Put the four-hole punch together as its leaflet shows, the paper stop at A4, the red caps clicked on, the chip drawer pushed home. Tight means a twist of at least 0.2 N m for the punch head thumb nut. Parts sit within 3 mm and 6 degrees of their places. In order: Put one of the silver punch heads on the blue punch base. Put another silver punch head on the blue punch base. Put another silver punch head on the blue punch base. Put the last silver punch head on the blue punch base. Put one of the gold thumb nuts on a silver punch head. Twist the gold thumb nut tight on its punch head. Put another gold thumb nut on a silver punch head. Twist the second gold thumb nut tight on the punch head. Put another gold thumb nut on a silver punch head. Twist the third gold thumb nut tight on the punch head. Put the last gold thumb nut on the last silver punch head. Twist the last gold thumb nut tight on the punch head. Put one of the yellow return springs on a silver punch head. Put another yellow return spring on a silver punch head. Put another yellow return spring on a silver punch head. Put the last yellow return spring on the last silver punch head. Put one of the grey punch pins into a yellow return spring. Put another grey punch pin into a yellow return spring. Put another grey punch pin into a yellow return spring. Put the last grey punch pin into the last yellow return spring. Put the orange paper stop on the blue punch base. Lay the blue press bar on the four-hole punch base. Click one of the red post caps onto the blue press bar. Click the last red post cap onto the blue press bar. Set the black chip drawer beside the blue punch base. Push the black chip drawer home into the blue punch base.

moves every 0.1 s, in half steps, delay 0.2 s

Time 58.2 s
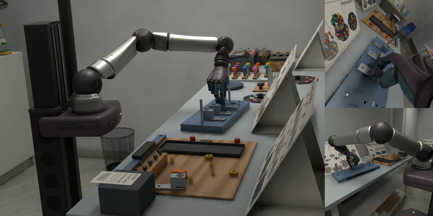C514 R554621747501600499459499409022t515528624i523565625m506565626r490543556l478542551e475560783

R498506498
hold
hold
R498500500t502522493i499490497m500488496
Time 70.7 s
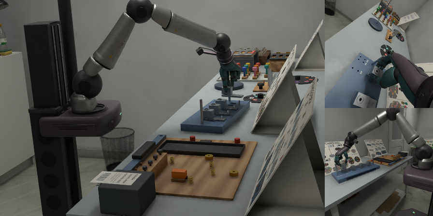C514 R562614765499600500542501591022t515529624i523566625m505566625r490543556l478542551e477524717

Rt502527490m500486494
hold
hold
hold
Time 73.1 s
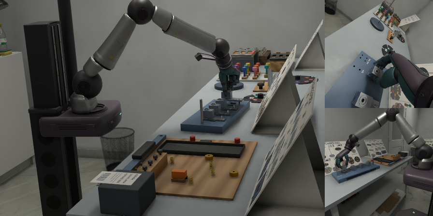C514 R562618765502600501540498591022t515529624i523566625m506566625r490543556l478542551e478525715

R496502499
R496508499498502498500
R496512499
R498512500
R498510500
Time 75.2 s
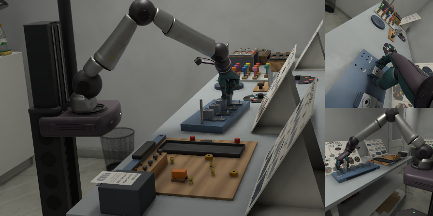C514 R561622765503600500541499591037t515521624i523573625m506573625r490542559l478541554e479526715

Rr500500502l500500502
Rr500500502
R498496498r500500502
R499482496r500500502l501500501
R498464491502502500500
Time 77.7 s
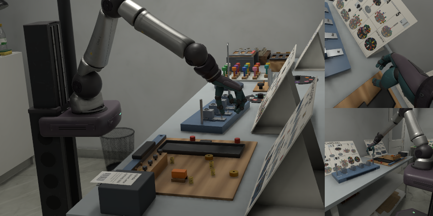C514 R551611663501600500598499518036t515521624i523572625m506573625r490541566l479539559e457516695

R483498343500542500500
R483498343500544500500
R481498343500544500500
R481498343500544500500
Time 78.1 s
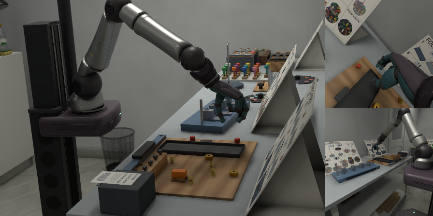C514 R548611637501600500600499494036t515521624i523572625m506573625r490541566l479539559e461520689

R481500343500542502500
R481502345498542502500
R482512347498542500500
R483528354498540500500
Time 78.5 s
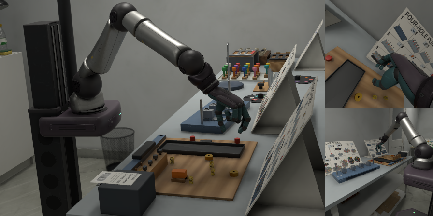C514 R545611610500600501595500469036t515521624i523572625m506573625r490541566l479539559e465527681

R486556381500534500500
R490578412500524500500
R494582452498514500500
R495570476498508500500
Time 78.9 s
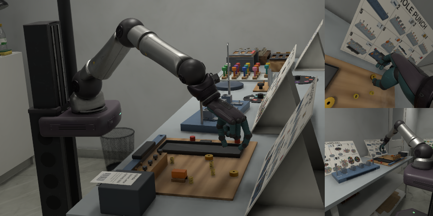C514 R543617587500600501586501449036t515521624i523572625m506573625r490541566l479539559e471540671

R497546493
R498526500
R500512502
hold
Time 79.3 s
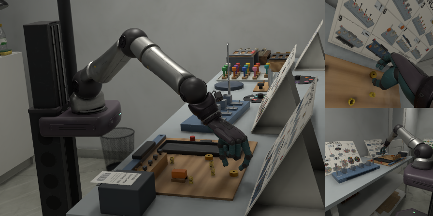C514 R542628582500600500584500445036t515521624i523572625m506573625r490541566l479539559e473548666

R499502504
hold
hold
hold
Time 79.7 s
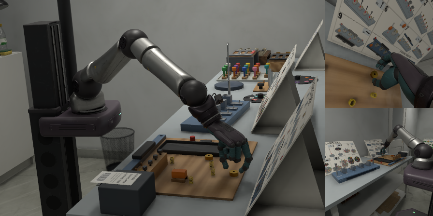C514 R542629582500600500584500445036t515521624i523572625m506573625r490541566l479539559e473548665

hold
hold
hold
R499496504
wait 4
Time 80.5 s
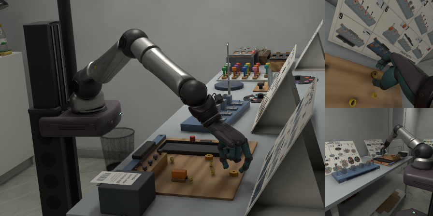C514 R543629583500600500584500445036t515521624i523572625m506573625r490541566l479539559e473548666

R497508504
R497516504
R497522504
R497522504
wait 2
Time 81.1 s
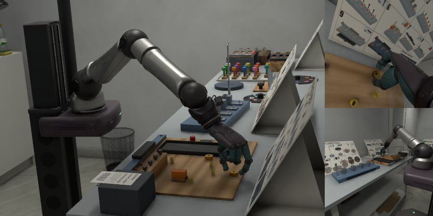C514 R542631583500600500584500445036t515521624i523572625m506573625r490541566l479539559e473549665

R498500502
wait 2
Rt500505500i500495500m500495500
hold
Rt500505500i500495500m500495500
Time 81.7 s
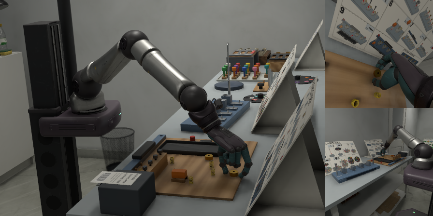C514 R542633583500600500584500445036t515521624i523572625m506573625r490541566l479539559e473549665

Rt500505500i500495500m500495500
Ri500495500m500495500
Rt500505500i500495500m500495500
Rt500505500i500495500m500495500
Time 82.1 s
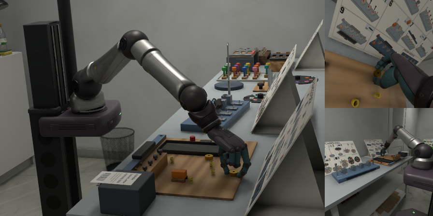C514 R542633583500600500584500445025t515526624i523566625m506566625r490541566l479539559e473549665

Rt500501500i500495500m501500500
Rt501507498i500497499m500497498
Rt502518494i499493497m500492496r500500498l500500498
Rt503529489i498488495m499486494r500500497l501500497
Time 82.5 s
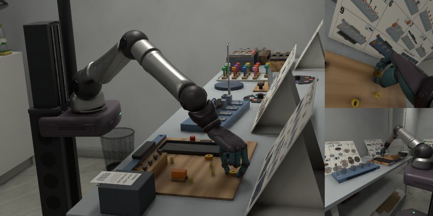C514 R542633583500600500584500445020t515528625i524561626m506563626r490541566l479539559e473549665

Rt503530488i498486495m499485494
R500490502r500500497l501501497e505498507
R499472504i497486495r500500497e504490511
R499446514500496498500m500485493l500500498e498474518
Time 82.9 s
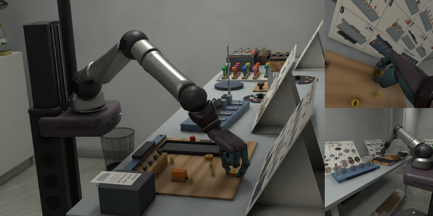C514 R542633583500600500584500445016t515531624i524561625m506562625r490541563l479539557e473549665

R500420529500492498500r500500497l500500498e488456526
R500410559500482500500
R503416595500472500500r500501497l500501498
R506438628500462500500
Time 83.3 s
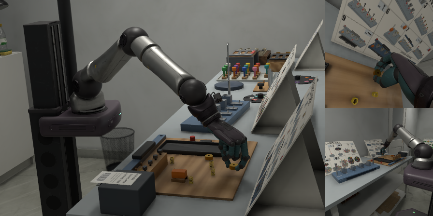C514 R542627585500600500585500447016t515531624i524561625m506562625r490540560l479540554e473546667

R508464649500456500500
R508484657500452500500i497485494r499501499l500501499
R506494660500450500500
R506498660500450500500
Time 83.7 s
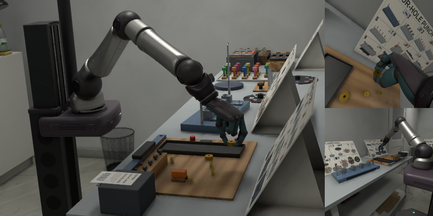C514 R543616603500600500593500463016t515531624i524561625m506562625r491541557l479541552e467532676

R506498660500452500500
R506498659502452500500
R506498659502452500500e481470541
R506498659502452500500
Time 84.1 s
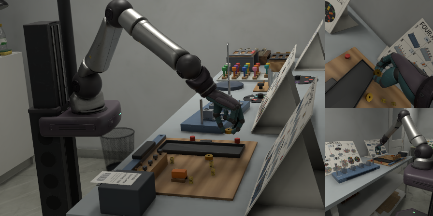C514 R545615629501600499600499491016t515531624i523561625m506562625r490542557l478542551e461523683

R508500661500452500500
R506498659500452500500
R506498660500450500500
R506498659502450500500
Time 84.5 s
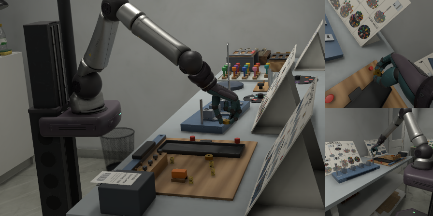C514 R546615655500600500598500518016t515531624i523561625m506562625r490542557l478542551e457518690

R506500659502450500500
R505502652502454500500
R505508642500458500500
R504518617500464500500t502528489r500501499
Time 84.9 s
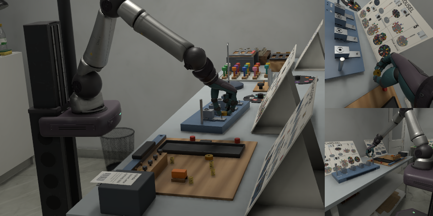C514 R548615682500600500589500545016t515531624i523561625m506562625r490542557l478542551e456516695

R503528582500474500500
R500530549
R499522522500494500500
R498512508
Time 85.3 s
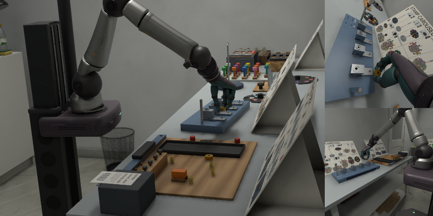C514 R549618703500600500577500564016t515531624i523561625m506562625r490543556l478542551e459516698

R498506502
hold
R498502498
R498500498
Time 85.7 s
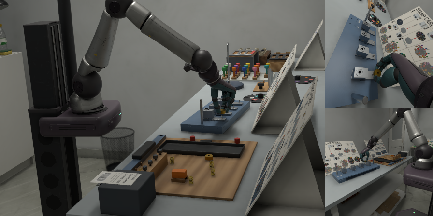C514 R549621706500600500575500566016t515531624i523561625m506562625r490543556l478542551e461517697

hold
hold
hold
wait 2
R498500498
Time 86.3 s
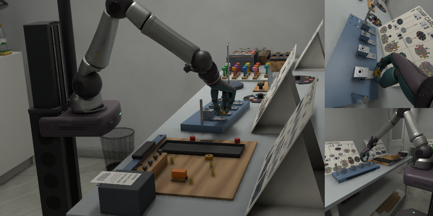C514 R549622706500600500575500566016t515531624i523561625m506562625r490543556l478542551e461517697

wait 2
R494498499503500496500
R492498498505500495500
R492500498
hold
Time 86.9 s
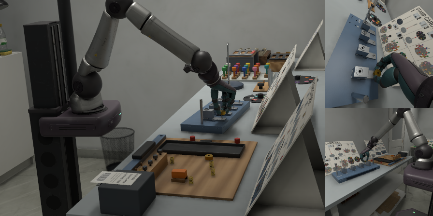C514 R549622705501600500575499566016t515531624i523561625m506562625r490543556l478542551e461517697

R498506502
R498508502
R498512502
R498512500
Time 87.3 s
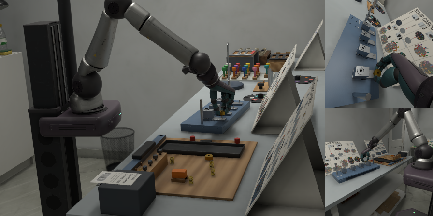C514 R548622705502600502575497566016t515531624i523561625m506562625r490543556l478542551e460517695

R498512500502500500500
R498510500
hold
hold
